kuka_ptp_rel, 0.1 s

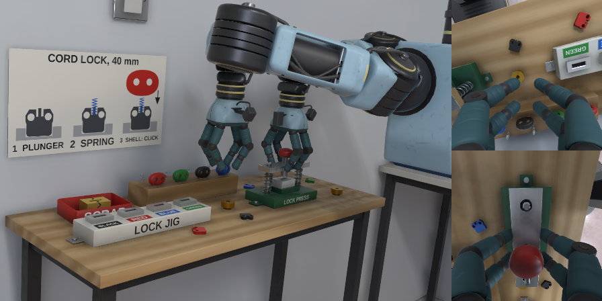R joints 101 1 -101 92 -79 79 89, 376 88 87, 0 0 -100, -100 0 0, 29, tips 19 -23 130, 19 22 131, -19 22 131, -19 -23 131. L joints 126 72 -125 125 -82 83 124, 389 278 107, 0 0 -100, 26 97 0, 18, tips 18 17 131, 19 -17 131, -19 -17 131, -19 17 131. Torso joints 643. Base. Camera -417 1114 360, 68 -71 -19, -71 -70 9

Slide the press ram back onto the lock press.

R: PTP_REL {A1 -0.02, A2 0.02, A3 -0.03, A4 0.06, A5 -0.04, A6 -0.04, A7 0.04}
R: GRIP(14.2)
